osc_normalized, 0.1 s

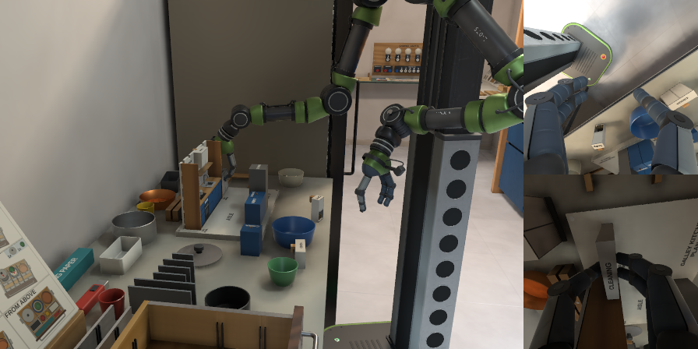R 589 -244 85, 1 9 -100, -96 27 1, 12, tips 0 -15 144, 12 14 146, -12 14 146. L 173 221 149, 0 0 -100, 87 49 0, 65, tips 0 42 145, 12 -40 146, -12 -41 147. Base. Camera 596 1382 640, -9 -94 -32, -100 10 0

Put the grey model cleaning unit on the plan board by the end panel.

[0.001, -0.003, -0.003, 0.005, -0.001, 0.002, 1.00, 0.000, 0.000, 0.000, 0.000, 0.000, 0.000, 0.000, 0.000, 0.000, 0.000, -0.002, 0.000, 0.000, 0.000, 0.000, -0.03, 0.000, 0.000, 0.000, 0.000, 0.000, 0.000, 0.000, 0.000, 0.000, 0.000, 0.000, 0.000]
